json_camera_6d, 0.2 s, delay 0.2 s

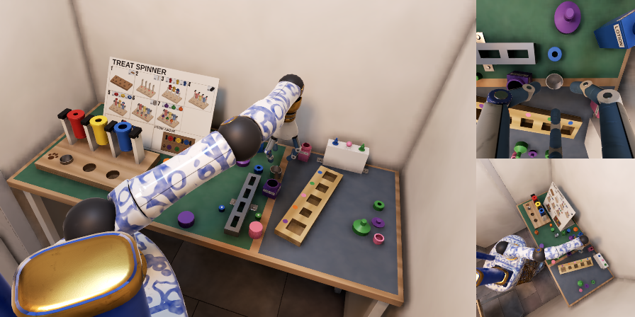R 134 -14 1156, -6 75 66, 74 -41 53, 54, tips 0 -35 147, 30 17 147, -30 17 147. Base. Camera 838, 5 -75 -66
{"arm": {"position": [0.134, -0.014, 1.156], "rotation": [-0.665, -0.524, 0.531, 0.744, -0.410, 0.527], "gripper": 0.054, "thumb": [0.000, -0.035, 0.147], "index": [0.030, 0.017, 0.147], "middle": [-0.030, 0.017, 0.147]}, "base": [0.000, 0.000, 0.000]}

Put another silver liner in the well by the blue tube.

{"arm": {"position": [0.136, -0.011, 1.163], "rotation": [-0.666, -0.518, 0.537, 0.745, -0.418, 0.520], "gripper": 0.054, "thumb": [0.000, -0.035, 0.147], "index": [0.030, 0.017, 0.147], "middle": [-0.030, 0.017, 0.147]}, "base": [0.000, 0.000, 0.000]}
